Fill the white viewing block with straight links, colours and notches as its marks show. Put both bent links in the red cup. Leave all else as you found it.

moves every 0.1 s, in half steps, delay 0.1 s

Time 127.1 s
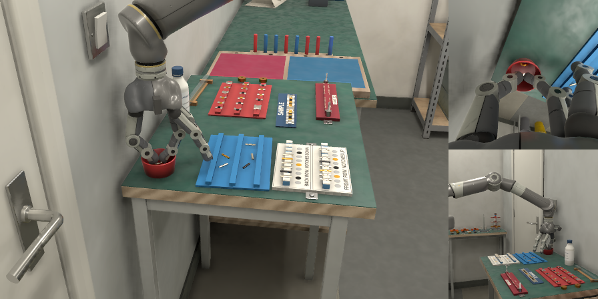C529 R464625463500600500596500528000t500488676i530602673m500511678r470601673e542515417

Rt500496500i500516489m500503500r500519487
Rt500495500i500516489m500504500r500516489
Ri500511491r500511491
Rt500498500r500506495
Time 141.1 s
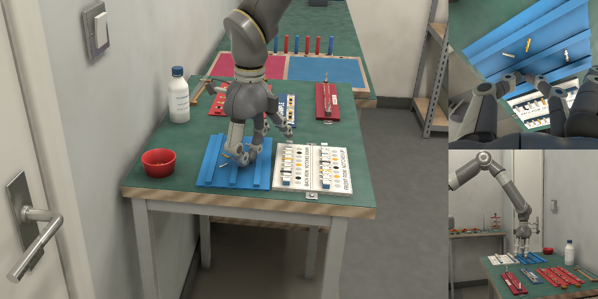C529 R512628465500600500559500581002t500486676i530624658m500511678r470625657e559483422

Rt500501500m500499500
Rt500503498i500499501m500494497r500497503
Rt500504497i500495505m500492496r500493506
Rt500504498i500492507r500493506
Ri500491507r500492506
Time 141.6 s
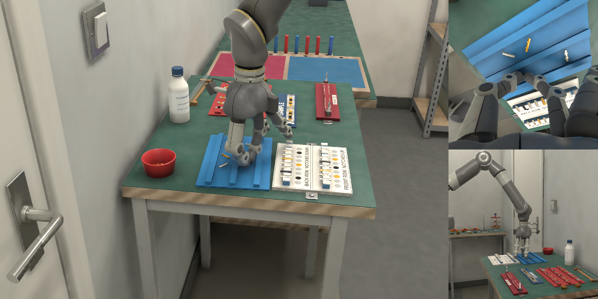C529 R512628465500600500559500581001t500487676i530621661m500511678r470621661e559483422

Ri500492506r500492506
Ri500494504r500492506
Ri500494504r500492505
R500498500i500494504r500493504
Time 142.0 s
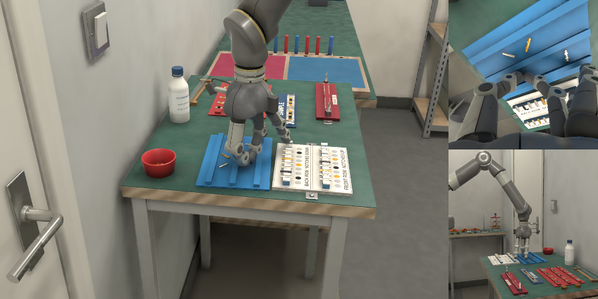C529 R512628465500600500559500581001t500487676i530611668m500511678r470612667e559483422

R500484500500502500500i500494504
R502470499500506500500r500493504
R509466504500518500500r500493504e517478497
R515470510500530500500e514480496
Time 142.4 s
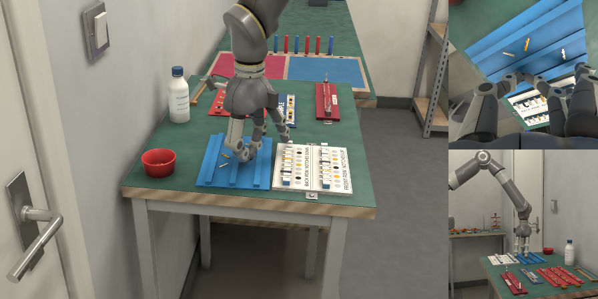C529 R512624465500600501562500579001t500487676i530605672m500511678r470605671e561480420

R521480516500536500500
R525486515500536500500
R531492517500536500500
R532496519500536500500
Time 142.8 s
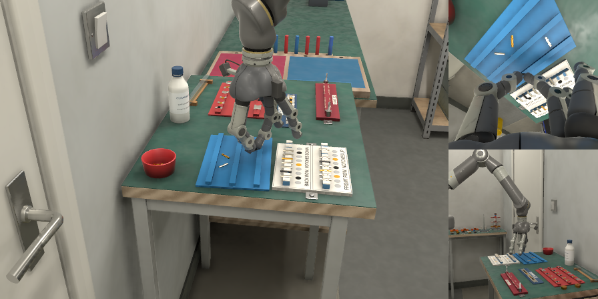C529 R517619468500600501581500559001t500487676i530605672m500511678r470601673e563477419

R532500519500538500500
R529500518500538500500
R532500519500536500500
R532500519500536500500
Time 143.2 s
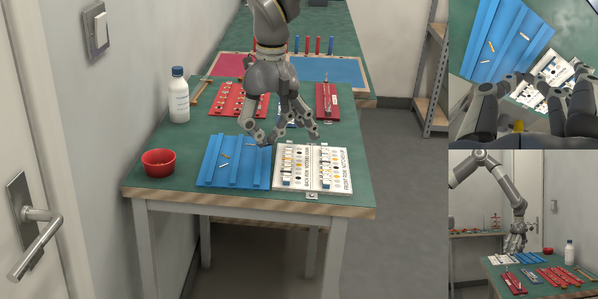C529 R524619473500600501594500534001t500487676i530605672m500511678r470601673e564477419

R532500519500536500500
R532500519500536500500
R531502517499536498500
R531504517499536498500
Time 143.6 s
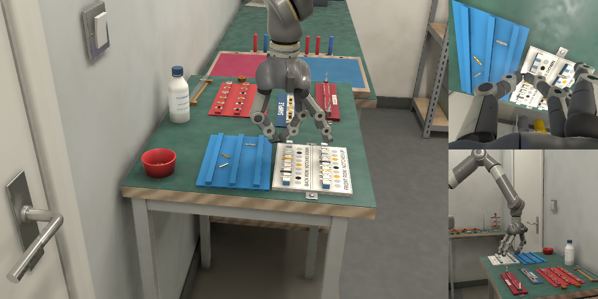C529 R531619477500600500600500506001t500487676i530605672m500511678r470601673e564477419

R526508517500530500500
R522512515500524500500
R514510508500514500500
hold
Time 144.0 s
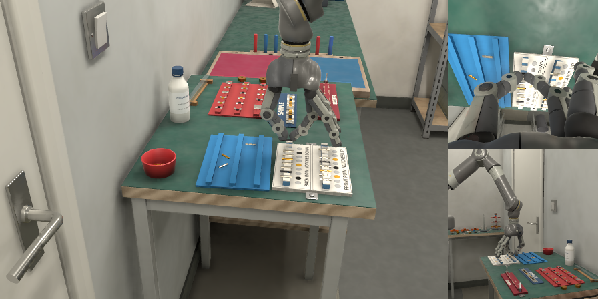C529 R537621480500600500599500485001t500487676i530605672m500511678r470601673e563478421

R502500499
hold
hold
R498506497
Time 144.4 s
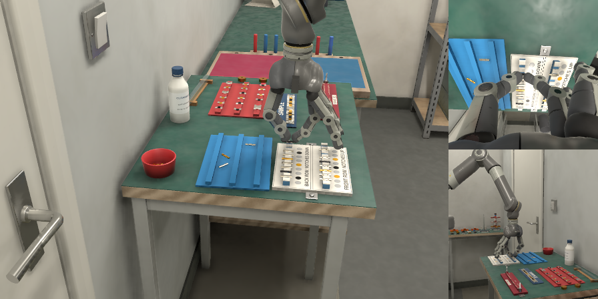C529 R537621480500600500599500484001t500487676i530605672m500511678r470601673e563478421

R499514494
R499516494
R499510498
hold
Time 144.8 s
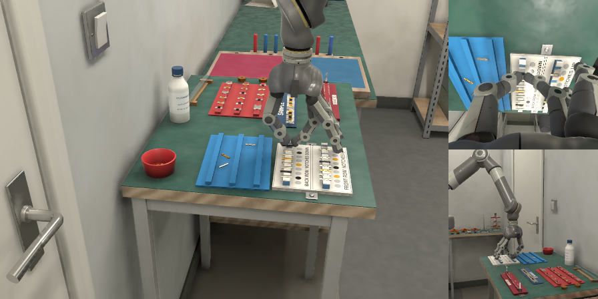C529 R537624479500600500599500484001t500487676i530605672m500511678r470601673e562479421

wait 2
Ri500501499m500494497r500501499
Rt500502499i500508494m500498499r500510494
Rt500498500i500513491m500502500r500516490
Rt500497500i500516489m500504500r500516489
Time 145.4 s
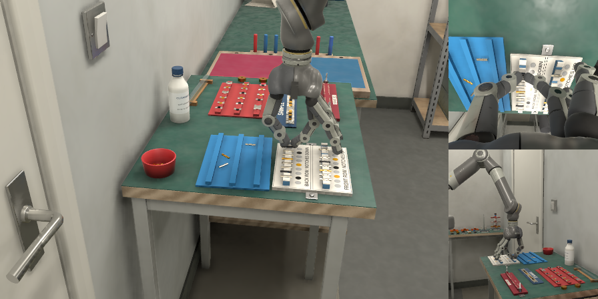C529 R537624479500600500599500484001t500487676i530609669m500511678r470606670e562479421

Rt500496500i500513490r500514489
Rt500498500r500510492
hold
hold
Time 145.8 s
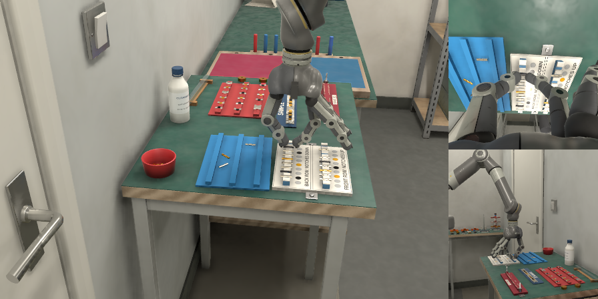C529 R537624479500600500599500484007t500483676i530623659m500514678r470623658e562479421

R496486498t500501500i500502498m500498500
R491472496500496500500t500504498i500501499m500495498r500499501
R478474490500482500500t500501500i500502498m500499500r500501500
R464486486500470500500t500505498i500501499m500494497r500498502
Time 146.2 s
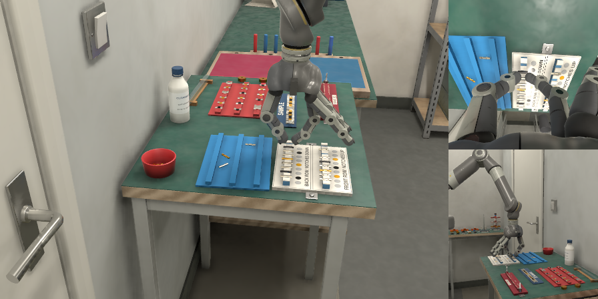C529 R535620479500600500599500487003t500485675i530623659m500512677r470624657e563477419

R459494485500464500500t500509497i500497502m500488495r500493506
R459498485500464500500t500499500i500502498m500502501r500499500
R459498485500464500500i500505496m500505503r500505496
R456500484500464500500t500497501i500505496
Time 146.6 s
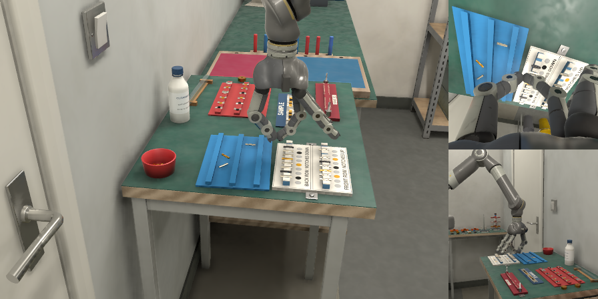C529 R526619475500600500599500514000t500487675i530619662m500510676r470618663e562478418

R458500483500466500500t500498501i500505496r500505496
R458500483500466500500r500504496
R458500483500464500500i500501499r500502498
R458500483500464500500
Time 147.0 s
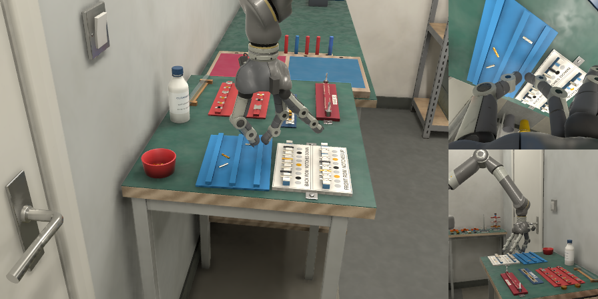C529 R517619472500600500591500541004t500485675i530624658m500513678r470624658e561480418

R459500485501466502500i500502498
R459500485501466502500
R457500486500464500500
R459504485498466501500
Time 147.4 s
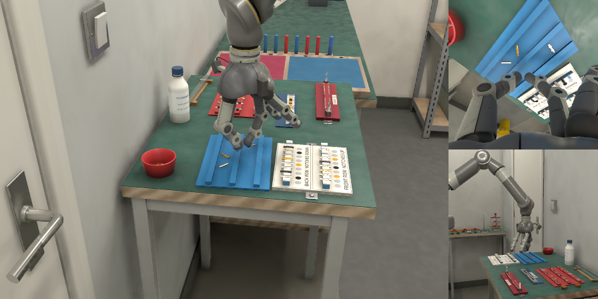C529 R507619468500600501577499564004t500485676i530623659m500513678r470625657e559482418

R464510486498472501500
R472512488500480500500
R484508493500490500500
hold
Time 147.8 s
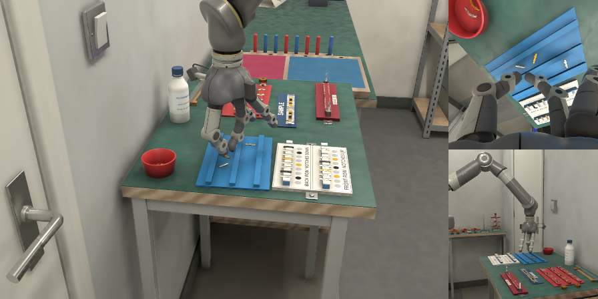C529 R500621465500600500563500577004t500485676i530623659m500513678r470625657e556486419

hold
hold
R500512500
R498526501
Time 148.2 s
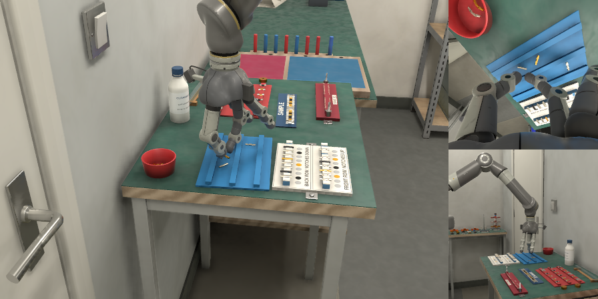C529 R500621465500600500563500577004t500485676i530623659m500513678r470625657e556486419

R498528501
R500520500
R503514501
R501508502
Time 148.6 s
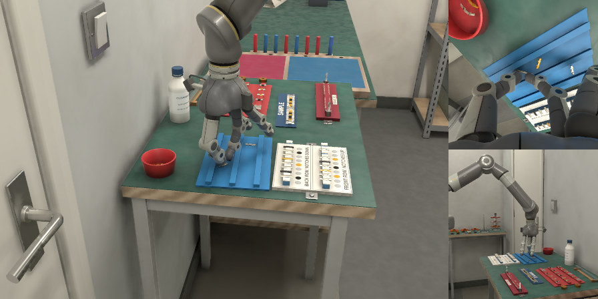C529 R500627465500600500563500577004t500485676i530623659m500513678r470625657e554489420

R498504501
R500500500501498502500
hold
R500500500500500500500
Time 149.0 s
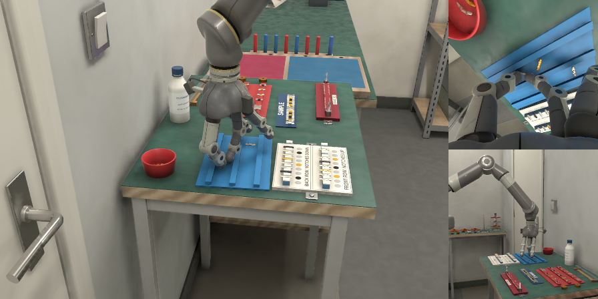C529 R500628465499600500563500578004t500485676i530623659m500513678r470625657e554489420

hold
hold
Rt500504500i500502498m500496500
Rm500495500
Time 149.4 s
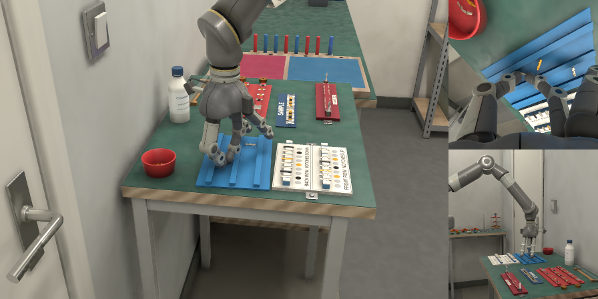C529 R500628465500600500563500578004t500485676i530623659m500513678r470625657e554489420

Rt500504500m500495500
Rt500501500m500497499
Rt500504498i500500499m500493496r500496503
Ri500496503m500492496r500493506
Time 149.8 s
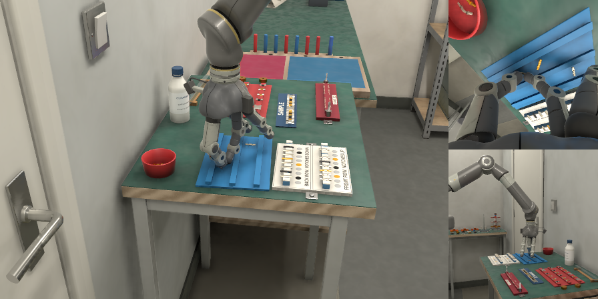C529 R500628465500600500563500578001t500487676i530622659m500511679r470625657e554489420

Ri500494505r500493506
Rt500505498i500495504r500492506
Ri500497502r500492506
Rr500492506
